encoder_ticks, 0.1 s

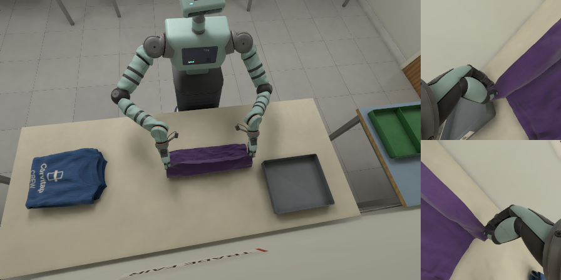R joints 52 53 -48 95 50 -70 75, 612 -233 117, 19 0 -98, 98 0 19, 0, tips 13 36 102, 17 46 104, 4 45 104. L joints 40 34 -24 96 43 -84 61, 609 214 118, 19 0 -98, -98 0 -19, 0, tips 13 -37 102, 17 -45 104, 4 -44 104. Torso joints 265. Base. Camera 955 -130 1202, -39 12 -92, 15 99 6
2639,2650,1505,3131,2618,1248,2897,0,13,36,102,17,46,104,4,45,104,2508,2440,1778,3137,2538,1087,2744,0,13,-37,102,17,-45,104,4,-44,104,265,0,0,2048

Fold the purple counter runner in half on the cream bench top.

2590,2658,1511,3178,2541,1264,2937,0,15,51,96,17,35,99,4,43,102,2462,2444,1773,3178,2486,1122,2755,0,15,-52,95,17,-35,100,4,-39,102,265,0,0,2048
